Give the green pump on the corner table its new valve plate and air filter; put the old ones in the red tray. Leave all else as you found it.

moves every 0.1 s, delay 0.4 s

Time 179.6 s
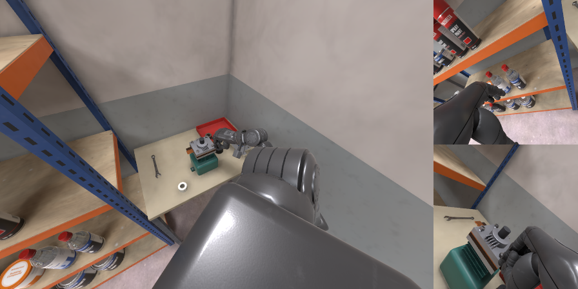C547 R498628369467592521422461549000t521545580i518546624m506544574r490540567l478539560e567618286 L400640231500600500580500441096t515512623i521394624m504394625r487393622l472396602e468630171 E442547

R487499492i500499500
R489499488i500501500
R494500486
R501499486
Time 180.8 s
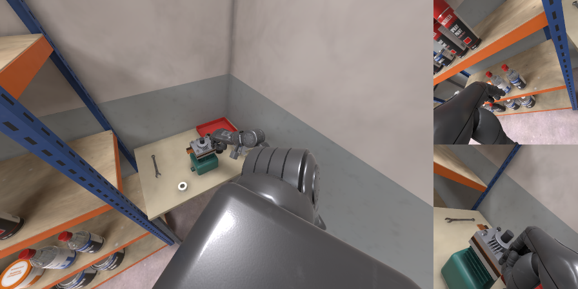C547 R497628365467592521422461549000t521545580i518546624m506544574r490540567l478539560e566619282 L400640231500600500580500441096t515512623i521394624m504394625r487393622l472396602e468630171 E442547

R486498501i500499500
R486499495i500501500
R487499492
R489499489
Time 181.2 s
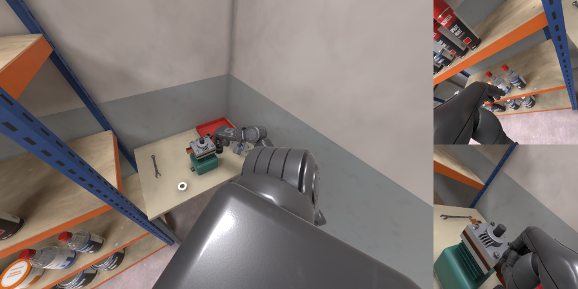C547 R496628372467592520422461549000t521545580i518547624m506544574r490540567l478539560e566619289 L400640231500600500580500441096t515512623i521394624m504394625r487393622l472396602e468630170 E442547

R494500485i500501500
R501500486
R508500488
R513499491i499500500
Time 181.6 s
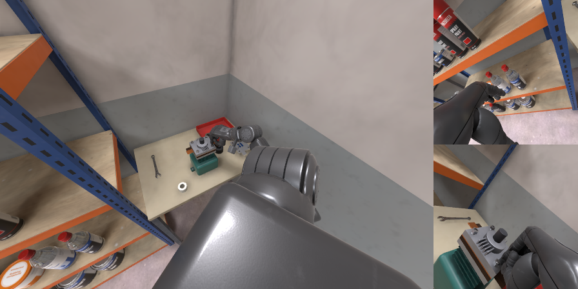C547 R492628371467592521422461549000t521545580i517549625m506544574r490540567l478539560e564620288 L400640230500600500580500441096t515512623i521394624m504394625r487393622l472396602e468630170 E442547

R514500493
R513500505
R511500516i500501500e503498509
R502499521
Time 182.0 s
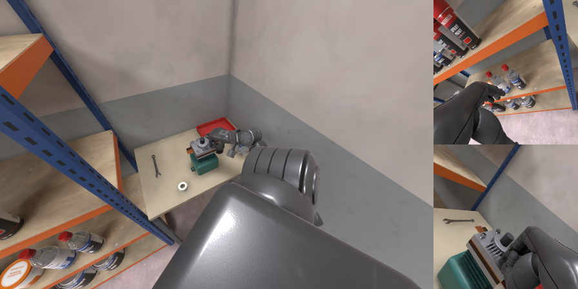C547 R493628366467592521422461549000t521544580i518547624m506544574r490540567l478539560e566619284 L400640231500600500580500441096t515512623i521394624m504394625r487393622l472396602e469630171 E442547

R492499517
R486499508
R486499501i500502501
R486499495
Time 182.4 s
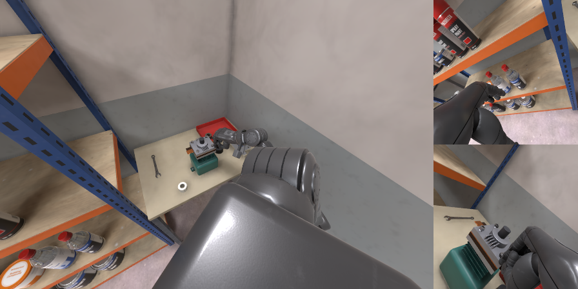C547 R498628369467592521422461549000t521544580i517547624m506544574r490540567l478539560e567618286 L400640231500600500580500441096t515512623i521394624m504394625r487393622l472396602e468630171 E442547

R487499492
R488499488
R494499486
R501499486i500497499
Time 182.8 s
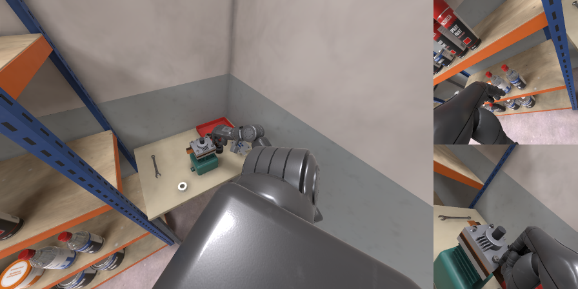C547 R494628372467592521422461549000t521544580i518546624m506544574r490540567l478539560e565619289 L400640230500600500580500441096t515512623i521394624m504394625r487393622l472396602e468630170 E442547

R508500489
R512500491i500497499
R514500494
R514499505
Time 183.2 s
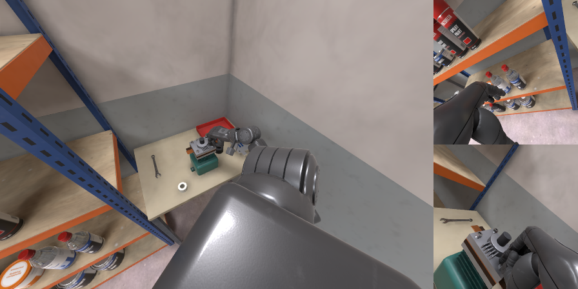C547 R491628368467592521422461549000t521545580i517550625m506544574r490540567l478539560e565620286 L400640230500600500580500441096t515512623i521394624m504394625r487393622l472396602e469630170 E442547

R511499516
R502499521i500501500
R493499517
R491499510
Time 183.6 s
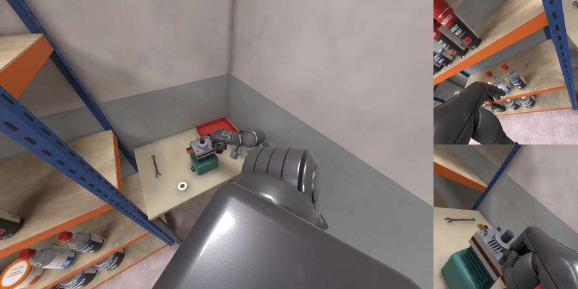C547 R496628365467592521422461549000t521545580i517547624m506544574r490540567l478539560e568618283 L400640231500600500580500441096t515512623i521394624m504394625r487393622l472396602e468630171 E442547

hold
R498499500
hold
hold
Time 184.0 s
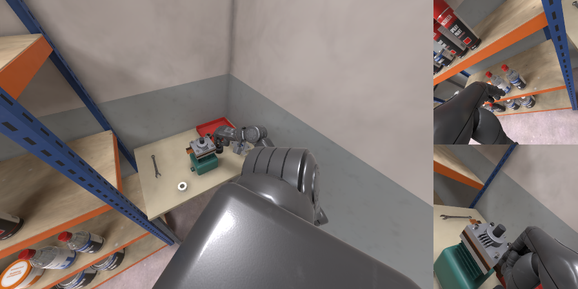C547 R497628372467592520422461549000t521544580i518546624m506544574r490540567l478539560e567618289 L400640231500600500580500441096t515512623i521394624m504394625r487393622l472396602e468630171 E442547

hold
R497500500
R493500498
R489499497
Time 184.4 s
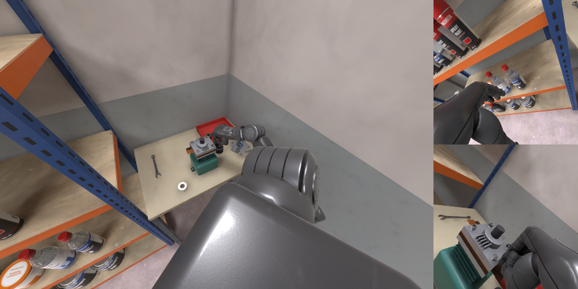C547 R496628372467592521422461549000t521544580i518546624m506544574r490540567l478539560e567618289 L400640231500600500580500441096t515512623i521394624m504394625r487393622l472396602e468630171 E442547

R487499495
R486499493i500502501
R488499488i500502501
R493499484i500501500e496503488
R501499485i500499500
